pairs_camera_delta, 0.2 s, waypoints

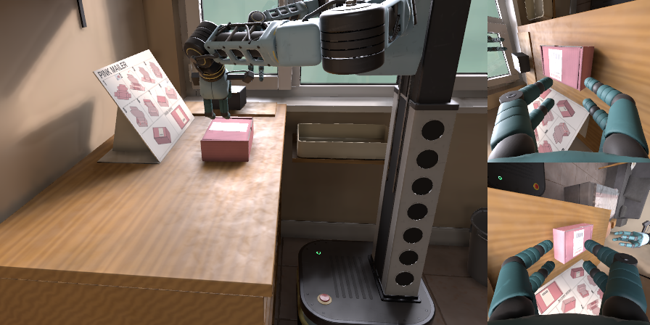R 42 -314 1295, -2 92 -40, -5 -40 -91, 44, tips 19 -30 131, 19 30 131, -19 31 131, -19 -30 131. L -59 -147 942, 8 39 92, -5 92 -39, 45, tips 19 30 131, 19 -31 131, -19 -31 131, -19 31 131. Base. Camera 1181, -3 -91 -41

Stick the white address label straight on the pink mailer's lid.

R: position x=+1 y=-1 z=+0 rotation rx=-0.1 ry=-0.1 rz=-0.2 grip=+1 thumb thumb_x=+0 thumb_y=+0 thumb_z=+0 index index_x=+0 index_y=+0 index_z=+0 middle middle_x=+0 middle_y=+0 middle_z=+0 ring ring_x=+0 ring_y=+0 ring_z=+0 | L: position x=-1 y=+0 z=-2 rotation rx=-0.1 ry=+0.0 rz=+0.0 grip=+1 thumb thumb_x=+0 thumb_y=+0 thumb_z=+0 index index_x=+0 index_y=+0 index_z=+0 middle middle_x=+0 middle_y=+0 middle_z=+0 ring ring_x=+0 ring_y=+0 ring_z=+0 | base forward=+0 left=+0 turn_left=+0.0
